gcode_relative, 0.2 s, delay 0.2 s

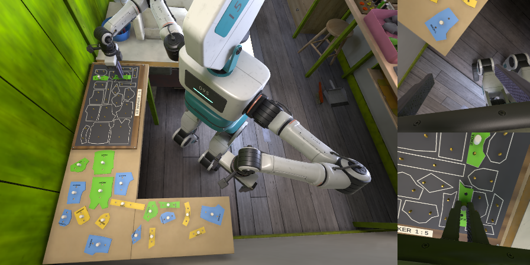R 210 -536 59, -1 0 -100, -71 -70 1, 12. L 300 280 201, 0 0 -100, 0 -100 0, 128. Base. Camera 527 234 958, -36 -20 -91, -65 75 9

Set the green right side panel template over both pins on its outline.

T1 G91 G1 X0.9 Y0.0 Z0.7 A0.0 B0.0 C0.0 S8.3
